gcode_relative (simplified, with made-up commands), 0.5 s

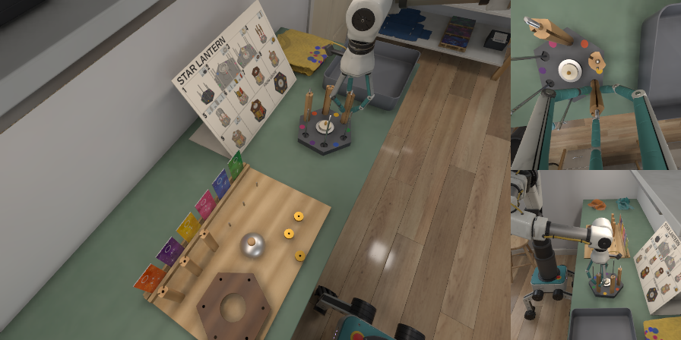R 414 -559 86, -5 -4 -100, -62 -79 6, 16, tips 0 -15 199, 12 7 200, -12 7 199. Base. Camera 312 67 706, 33 -41 -85, -86 -51 -8

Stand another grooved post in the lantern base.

G91 G1 X0.4 Y2.6 Z-0.2 A0.0 B0.0 C0.0 S1.3
M100 (thumb) 0.0 -0.6 1.0
M100 (middle) -1.1 -0.6 -0.8
